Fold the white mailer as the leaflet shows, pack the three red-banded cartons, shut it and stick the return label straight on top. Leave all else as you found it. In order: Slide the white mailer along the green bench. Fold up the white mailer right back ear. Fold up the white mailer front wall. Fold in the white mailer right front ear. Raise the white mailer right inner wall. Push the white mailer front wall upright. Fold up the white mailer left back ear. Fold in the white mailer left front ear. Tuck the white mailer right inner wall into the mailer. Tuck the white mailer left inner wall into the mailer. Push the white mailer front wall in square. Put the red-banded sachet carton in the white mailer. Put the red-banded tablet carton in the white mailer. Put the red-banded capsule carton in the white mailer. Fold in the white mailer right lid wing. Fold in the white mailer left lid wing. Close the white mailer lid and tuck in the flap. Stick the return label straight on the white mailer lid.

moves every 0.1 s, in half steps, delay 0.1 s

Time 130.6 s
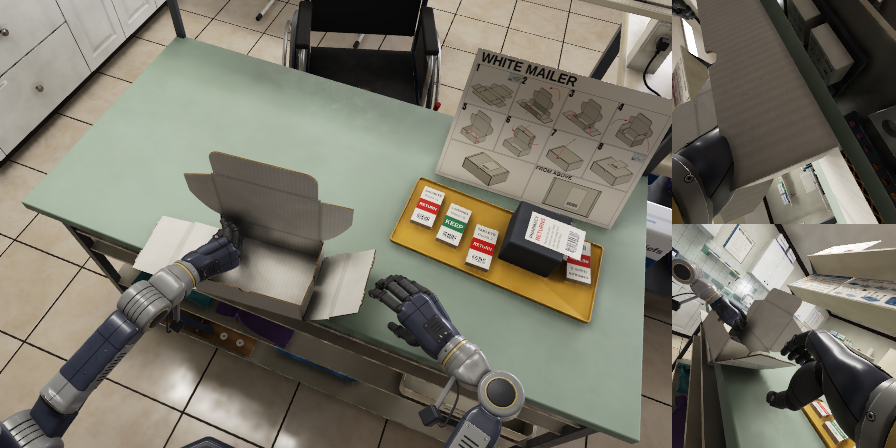C557 R535700331453571553454429554062t515508625i521586625m504585625r488586622l472588610e531703233 L454714378493533594400501493000t514461623i521449625m502449625r488450621l473451609e382721277

R450540535511472514500
R435506545511472514500
R428490549511472514500
R428488549510470513500
R433486549504468507500e512466578
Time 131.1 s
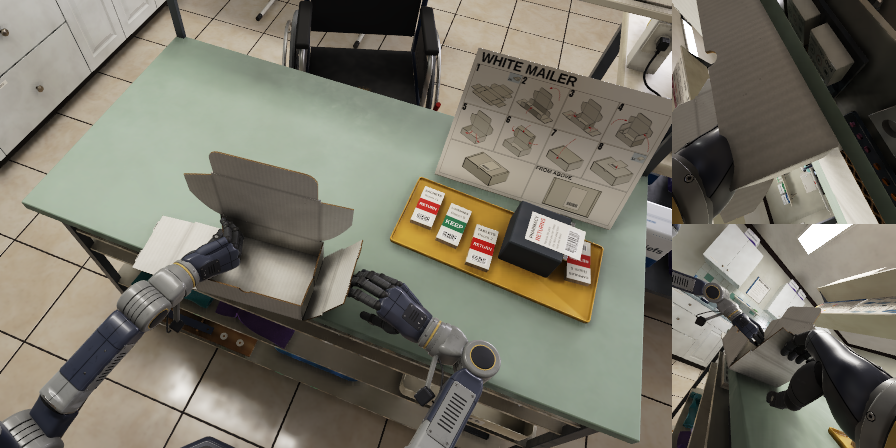C557 R521708340431556545453417531062t515508625i521586625m504585625r488586622l472588610e531702248 L454714378494533594400501493000t514461623i521449625m502449625r488450621l473451609e382721277

R442486546500468503500
R463492528500480500500
Ri499501500
hold
hold
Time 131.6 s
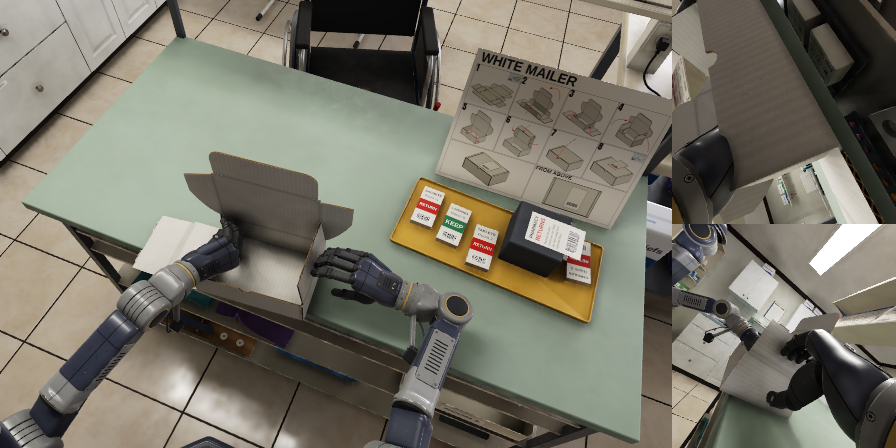C557 R508706348420553530451415518062t515508625i521585625m504585625r488586622l472588610e532695263 L454714378494533594400501493000t514461623i521449625m502449625r488450621l473451609e382721277

R470498513497494494500
R445496524496488487500
R443496525493488482500
R452500520493490476500i500503500
R466504511490496470500e514484506
